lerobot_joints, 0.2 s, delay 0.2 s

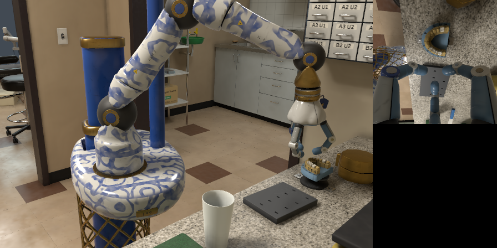R joints -61 28 -6 87 4 60 61, 341 437 104, 3 8 -100, 99 -12 2, 32, tips 0 -24 133, 21 12 132, -21 12 133. Torso joints 517. Base. Camera 995 -148 463, -88 34 -32, 35 94 1
{"j1.pos": -61.0, "j2.pos": 27.9, "j3.pos": -6.0, "j4.pos": 87.2, "j5.pos": 4.5, "j6.pos": 60.1, "j7.pos": 60.8, "grip.pos": 23, "thumb_x.pos": 0.0, "thumb_y.pos": -24.0, "thumb_z.pos": 132.8, "index_x.pos": 21.0, "index_y.pos": 12.4, "index_z.pos": 132.4, "middle_x.pos": -20.5, "middle_y.pos": 11.7, "middle_z.pos": 132.6, "t1.pos": 517.3, "forward.pos": 0.0, "left.pos": 0.0, "turn_left.pos": 0.0}

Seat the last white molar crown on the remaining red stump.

{"j1.pos": -60.6, "j2.pos": 26.0, "j3.pos": -6.5, "j4.pos": 90.4, "j5.pos": 4.0, "j6.pos": 58.7, "j7.pos": 61.0, "grip.pos": 23, "thumb_x.pos": 0.0, "thumb_y.pos": -23.9, "thumb_z.pos": 132.4, "index_x.pos": 21.2, "index_y.pos": 12.4, "index_z.pos": 132.3, "middle_x.pos": -20.9, "middle_y.pos": 11.8, "middle_z.pos": 132.4, "t1.pos": 517.3, "forward.pos": 0.0, "left.pos": 0.0, "turn_left.pos": 0.0}
